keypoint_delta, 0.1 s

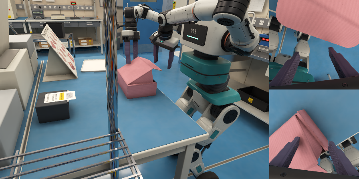R -5 314 1001, 6 98 -20, 47 15 87, 77. L 163 303 939, 8 92 38, -78 -18 60, 76. Base. Camera 431, 1 45 89, 100 -3 0

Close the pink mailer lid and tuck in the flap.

R500502500501501504497500496 L493507497497499499498501500 B500500500
